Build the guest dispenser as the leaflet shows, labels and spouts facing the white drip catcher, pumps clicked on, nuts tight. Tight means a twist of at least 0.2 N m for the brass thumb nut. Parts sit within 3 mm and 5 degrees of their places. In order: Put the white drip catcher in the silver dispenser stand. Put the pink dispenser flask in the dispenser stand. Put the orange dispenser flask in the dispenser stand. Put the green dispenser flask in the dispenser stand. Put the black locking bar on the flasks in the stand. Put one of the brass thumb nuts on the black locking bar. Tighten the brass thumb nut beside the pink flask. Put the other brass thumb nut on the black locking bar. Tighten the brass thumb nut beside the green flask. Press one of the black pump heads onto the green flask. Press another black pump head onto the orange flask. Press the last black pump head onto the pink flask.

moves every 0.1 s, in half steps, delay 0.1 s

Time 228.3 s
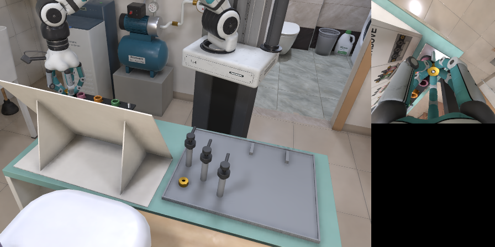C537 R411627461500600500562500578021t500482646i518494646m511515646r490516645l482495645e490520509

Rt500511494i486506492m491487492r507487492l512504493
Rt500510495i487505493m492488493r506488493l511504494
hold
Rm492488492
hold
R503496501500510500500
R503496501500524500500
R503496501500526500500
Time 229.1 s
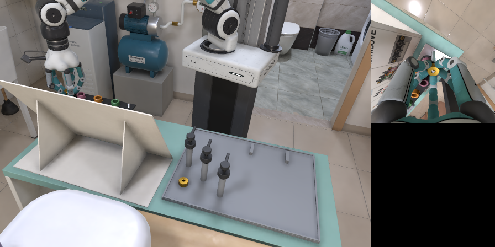C537 R411627461500600500566500575021t500482646i518494646m511515646r490515645l482495645e490520509

R503496501498518501500
R503496501498510501500t500512494i485506491m490487491r507486491l513504493
R503496501500504500500t500513492i483507489m489485489r509485489l515505491
Rt500515491i481508487m488484487r510483488l517506489
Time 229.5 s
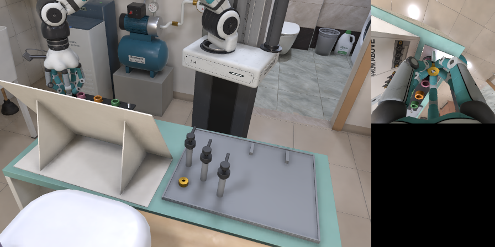C537 R411627461500600499574500567021t500482646i518494646m511515646r490515645l483494645e490520509

Ri481508488m488484488
Rt500514492
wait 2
R503494501t500510494i486505492m491488492r507488492l512504493
Rt500503498i496502498m497496498r502496498l504501498
Rt500499500i501500500m500501500r500501500l499500500
hold
R503494501m500500499r499500500
Rt500499499i500500499m500500499r499500499l499500499
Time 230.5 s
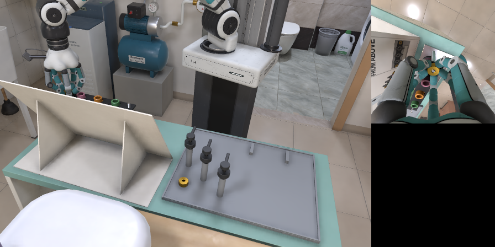C537 R411626461500600500574500567025t500480646i520494646m512517646r489517646l481494645e490520509

Rt500498499i501500499m501501499r498501499l498499499
Rl498499500
R501498502t500499500r500501500
Rl500500501
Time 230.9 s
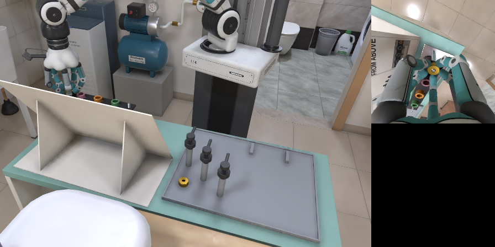C537 R411626461500600500574500567028t500478645i522494645m513517645r488518645l480493645e490520509

hold
Rt500499501m500500501r500500501
Ri501499501m501501501r499501501l499500500
Rt500498501r498501501l498499501
Rm501501501
hold
R501496502m500501501r499501501
R501494502500494500500i501500500l499500500
R503488501500460500500
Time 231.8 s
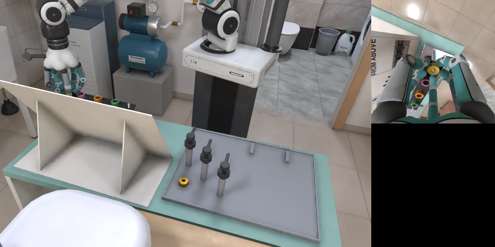C537 R411626461500600500574500567032t500476647i522493646m514519647r486519646l478492646e490520509

R503486501500424500500
R501490502500408500500
R501496502500404500500
R501498502500404500500
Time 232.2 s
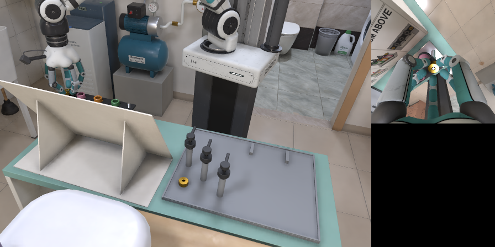C537 R411624461501600500529500596033t500476647i523493646m514520647r486520647l477492646e491520509

R503498501500404500500
R503498501500404500500
R503498501500404500500
R501498502500404500500
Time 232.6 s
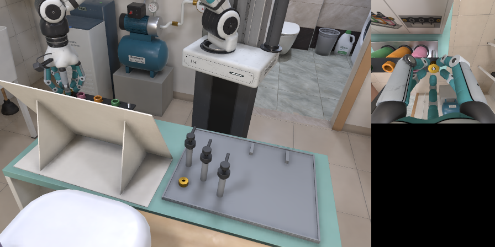C537 R411624461500600501460500592033t500476647i523493646m514520647r486520647l477492646e491520509

R501498502500404500500
R501498502500404500500
R501498502499404498500
R501502502500404500500
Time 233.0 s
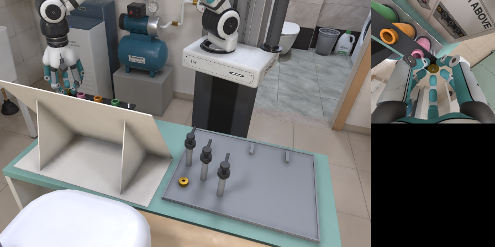C537 R411624461500600501410500543033t500476647i523493646m514520647r486520647l477492646e491519509

R502504504500410500500
R503504501500440500500
R501502502500472500500
hold
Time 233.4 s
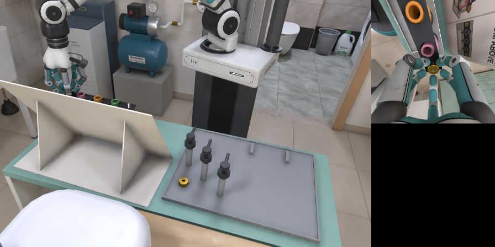C537 R411625461500600501400500491033t500476647i523493646m514520647r486520647l477492646e491520509

R501498502500498500500
hold
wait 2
R501504502498500501500t500504500i497500500m498496500r502497500l503501500
R502508504t500505500i496501500m497495500r503496500l504501500
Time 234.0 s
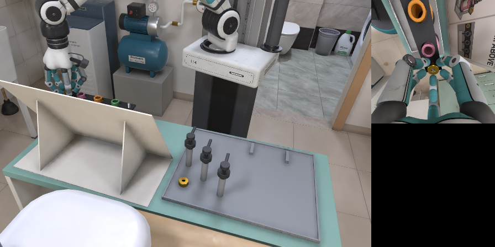C537 R411625461500600501401500489032t500476647i523493646m514519647r486520647l477492646e491520509

R502506504t500505500m497495500r503495500
R501502502500504500500t500503500i496501500r503496500l504501500
R501502502500520500500t500504498i496501498m496495497r503495497l504502498
R503502501500538500500t500510494i488504493m491489492r508489492l512504493
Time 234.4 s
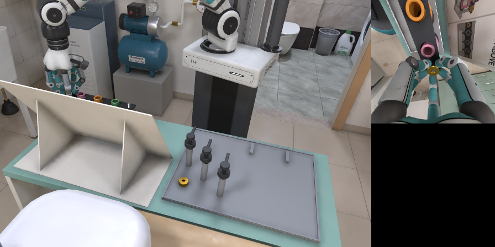C537 R411626461500600500400500492024t500480647i519493647m512515648r488516648l481494647e490520509

R503502501500548500500m490489492r508489492l512504493
R503500501500552500500t500511494i488505493m489489491r508488492l513503493
R501498502500552500500t500514492i484507490m485485487r511484488l518503489
R501498502500550500500t500515492i483508490m484485487r511482488l519503489
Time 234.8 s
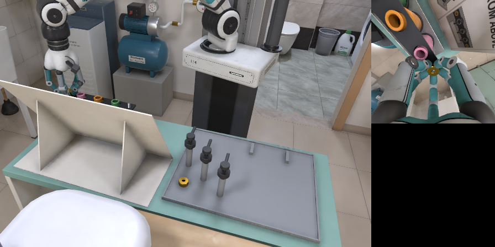C537 R411627461500600500404500527021t500481646i517493645m513513646r490516646l482496645e490520509

R501498502500550500500l519502489
R501498502500546500500m483485487r510482488
R501498502500534500500
R501498502500518500500i484509489m482486487l520501489
